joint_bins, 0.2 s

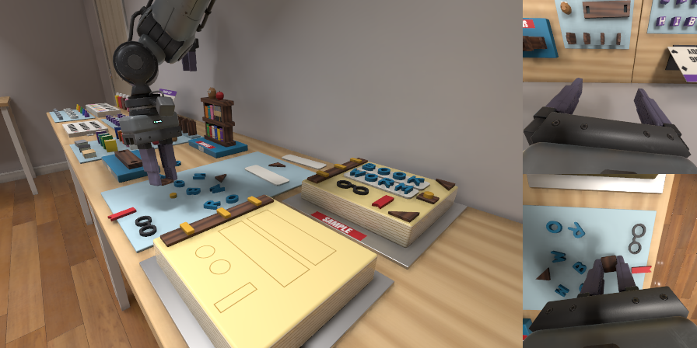R joints 76 42 -146 131 -50 -51 58, 159 -288 78, 3 -17 -99, -92 -38 3, 25. L joints -48 129 19 110 -49 12 137, 430 405 267, 0 0 -100, 0 100 0, 94. Torso joints 772. Base. Camera 89 -811 287, 45 80 -39, 87 -50 -1

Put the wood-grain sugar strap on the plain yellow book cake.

140 181 126 127 152 139 62 62 128 128 128 128 128 128 128 255 128 128 128 128
